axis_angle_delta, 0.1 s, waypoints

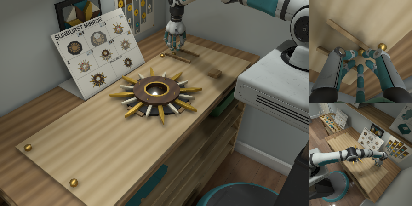R 754 -240 60, 0 0 -100, 98 -19 0, 30, tips 0 -26 146, 21 -7 146, 13 18 146, -13 17 146, -21 -7 146. Base. Camera -102 817 743, 54 -57 -62, -72 -69 1

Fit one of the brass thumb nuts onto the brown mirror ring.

position: 0.0 0.1 0.0; gripper: 3.2; thumb: 0.0 -0.2 0.0; index: 0.2 0.0 0.0; middle: 0.1 0.0 0.0; ring: -0.1 0.0 0.0; little: 0.0 0.0 0.0
base: 0.0 0.0 0.0
